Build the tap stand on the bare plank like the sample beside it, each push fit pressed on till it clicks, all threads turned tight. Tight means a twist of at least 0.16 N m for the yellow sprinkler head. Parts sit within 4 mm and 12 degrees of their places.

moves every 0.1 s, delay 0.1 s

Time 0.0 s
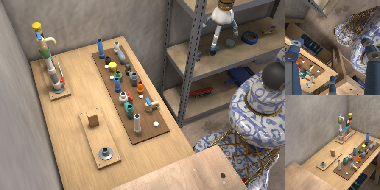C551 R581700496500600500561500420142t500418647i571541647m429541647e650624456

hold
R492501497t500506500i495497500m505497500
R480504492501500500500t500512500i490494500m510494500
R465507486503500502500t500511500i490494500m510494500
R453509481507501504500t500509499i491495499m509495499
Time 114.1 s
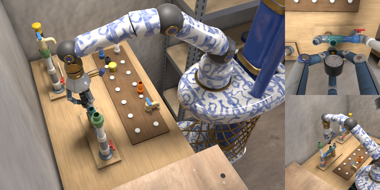C551 R441714418502600501489501401019t500484645i516510646m485508645e517635434

hold
hold
R506505504497500500500
R511511508494499500500
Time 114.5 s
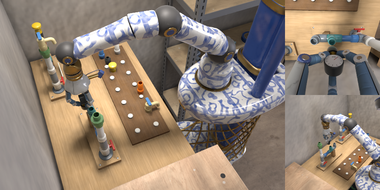C551 R442716418502600499489500401019t500484645i516510646m485508645e518634435

R511514509494499500500
R508514506496499500500
R504513503
R502511501t500508496i487492492m512493493
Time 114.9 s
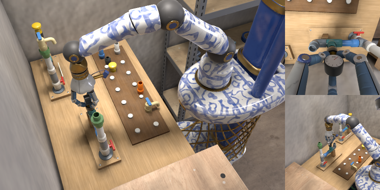C551 R445722421502600493490494401019t500484645i516510646m485508645e519632438

R501513500t500506497i490493494m509495495
R500515500
R500510500
hold
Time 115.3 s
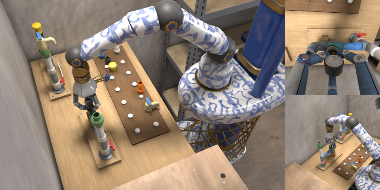C551 R445727421502600493490494401019t500484644i516510645m485509645e518633437

Ri489493494m510494495
Rt500508497i487492493m512493494
Rt500513494i481488489m517490490
R499503500t500522487i470482477m528484478
R499505500t500526483i466479471m533481472
R499507500t500527482i465479470m533481471
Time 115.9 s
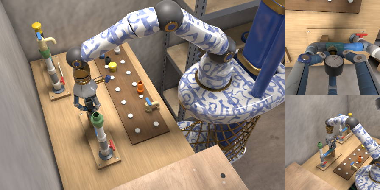C551 R445727421502600493490493401019t500484644i516510646m485509645e518633437

R499510500
R499512500
R499513500
R499514500
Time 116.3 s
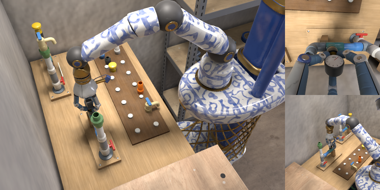C551 R445727421502600493490493401019t500485644i516511646m485509645e518633438

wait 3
R499509500t500521488i470481477m528483478
R499505500t500516492i475484483m523486484
R499501500t500513493i479486486m520488487
R500498500t500511495i482488489m517490490
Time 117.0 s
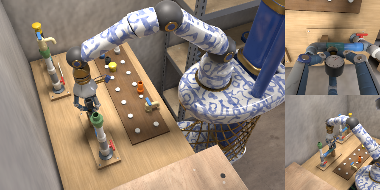C551 R445727421502600493490493401019t500485644i516511646m485509645e518633438

R500495500t500510496i484489490m515491491
R500493500t500507497i488491493m511493494
Ri487491492
hold
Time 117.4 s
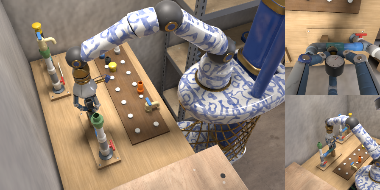C551 R445726420503600493490494401019t500485644i516511646m485510645e518633437

Rt500506497i488491493
hold
Rt500505497i488492493m510493494
R499499502
R499501502t500505498i489492494m509494495
R499501502t500499500i495495496m504497497
Rt500489501i505502499m493503500
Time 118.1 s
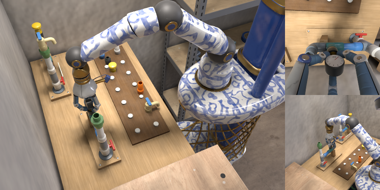C551 R445726421502600493490494401019t500485644i516510646m485509645e518633438

Rt500481502i513506500m485508501
Rt500481502i514508501m484509502
Rt500489501i512507501
Ri505503501
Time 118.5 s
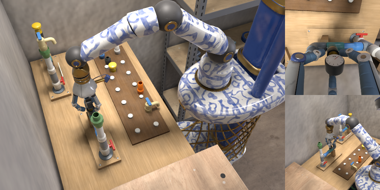C551 R445726421502600493490494401049t500467646i528516646m473516646e518633438

hold
hold
hold
R501488500
R501474501
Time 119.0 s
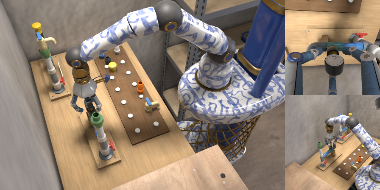C551 R445725421502600493490494401055t500465646i531518647m470518646e518632438

R503461504
R508459509500500502500
R521477522498500509500
R534501534497500517500t500502500i498498500m502499500
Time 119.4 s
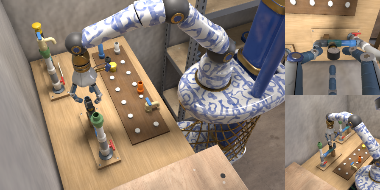C551 R449711425497600492491492401055t500465646i531518647m469518646e527623442

R541518541497501522500t500504500i496497500m504498500
R541523541498501522500t500504500i496497500
R541526541501501516500t500501500i498499500m501499500
R540526541504502509500t500505499i493497498m506496498
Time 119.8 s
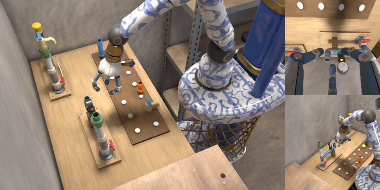C551 R465719442468594489493486401047t500468646i527515647m473516646e548610454

R539526541505502501500t500501500i498499500m501499500
R539526542506502494500t500505499i494497498m506497498
R537525541506502485500t500499501i502501501m499501501
R534524539505501479500
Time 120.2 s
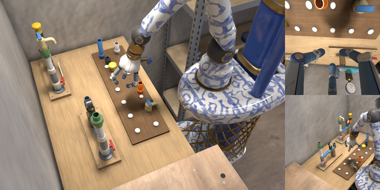C551 R483731461477597498489495401040t500471646i523514646m476514645e551608458

R532525537503501478500e473510498
R529525534502501481500
R521525523501500488500
R512523514501500494500
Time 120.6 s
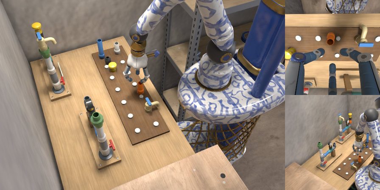C551 R493741473498600500488499401043t500470647i526515647m475515646e541612458

R505515506
R501505502500500499500
R500500500
hold
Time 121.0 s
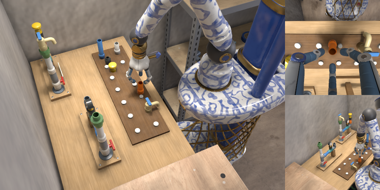C551 R495744475500600500488500401044t500470647i526515647m475515646e537614459

hold
hold
R500509500
R500520500
R500527500
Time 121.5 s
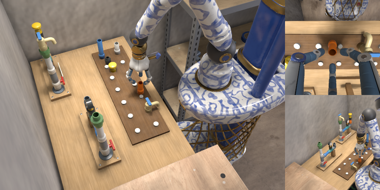C551 R495750474500600500488500401044t500470647i526515647m475515646e534616459

R500529500
R500526500
R500520500
R500510500
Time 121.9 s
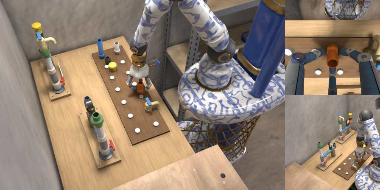C551 R495760475500600500488500401044t500470647i526515647m475515646e525622461

R500503500
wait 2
Rt500503500i498499500m502499500
Rt500509500i493496500m507496500
Rt500510500i492495500
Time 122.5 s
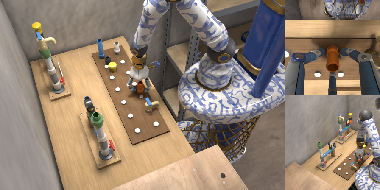C551 R495760474500600500488500401039t500473647i524514647m476514646e524622462

Rt500504498i494497498m505497498
Rt500502500i499499500m501499500
Rt500504500i496498500m503498500
Rt500503501i497498501m502499501
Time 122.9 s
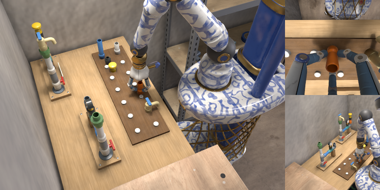C551 R495760474500600500488500401028t500478646i519511646m481511646e524622462

Rt500503500m503498500
Rt500503499i496497498m503499499
Rt500509496i490493494m509495495
Rt500514493i484490490m515492492
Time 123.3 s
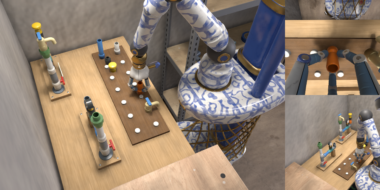C551 R495760474500600500488500401023t500480647i517510647m483510646e524622462

Rt500512494i486491492m512493493
Rt500509496i490492495m508495496
Ri490492494
hold
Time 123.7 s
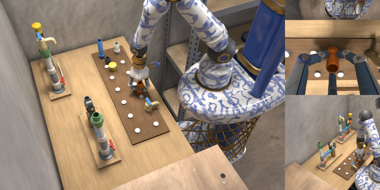C551 R495760474500600500488500401021t500482646i516510646m485509645e524622462

hold
R500488500
R499475499500500501500
R491465493501499504500
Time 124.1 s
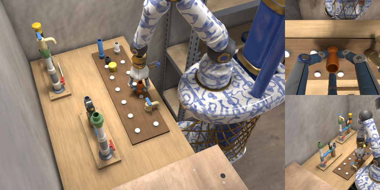C551 R494755474499600500488500401021t500481646i516510646m485509645e529619461

R481463485501497508500t500511495i488490493m510494495
R472465478501493514500t500512494i487489492m511493494
R466469474502490520500t500511495i488490493m510494495
R463472471501488521500t500510496i489491494m508494496
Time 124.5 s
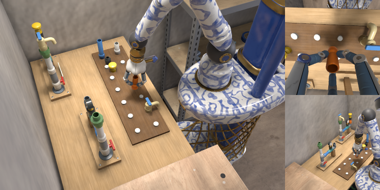C551 R483740466481598501497500400021t500482646i516510646m485509645e542612457

R461473469501488518500t500511495i487490493m510493495
R458472469501487511500t500513494i485489491m512492494
R457472468501487504500t500514493m513492493
R456472468502487497500t500512494i487490492m510494495e487507484
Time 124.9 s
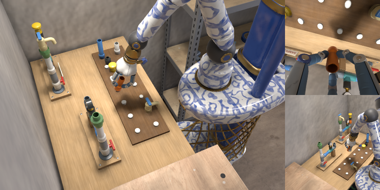C551 R466729453465594497515503401020t500482646i516510646m485509645e544611455

R456472468503487492500t500509496i490491495m507495497
R457472469503487485500i490491494
R457473471504488480500
R459475472504491480500t500510495i489491493m508494495
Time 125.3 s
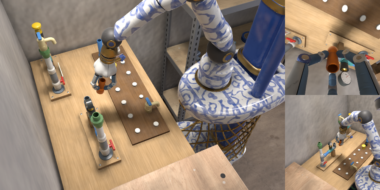C551 R448717440485599497534503406021t500481646i517509646m485509645e531619447

R463480474503494484500t500512494i487490492m510493494
R472491480501496490500t500513494i485489492m512492494
R482502487500498496500t500514494i484489491m512492494
R492504494
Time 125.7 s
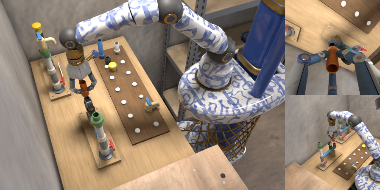C551 R438713432501600501540500408020t500481646i516509646m485509645e515634442

hold
hold
Rt500512495i487491493m509493495
R500501501t500510495i490492494m506495496
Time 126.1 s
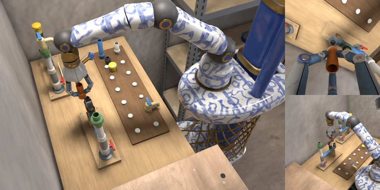C551 R437713431501600500540500408020t500482646i516509646m485509645e515634442

R504506505501500500500
R507512508
R507515508501500500500m507495497
R505515506
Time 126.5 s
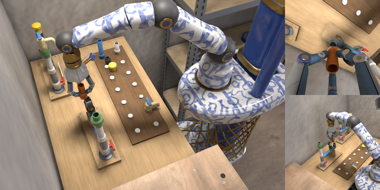C551 R439718433501600501540501408021t500481646i516509646m485509645e516633443

R503513503
R501512501
R500514500
R500515500
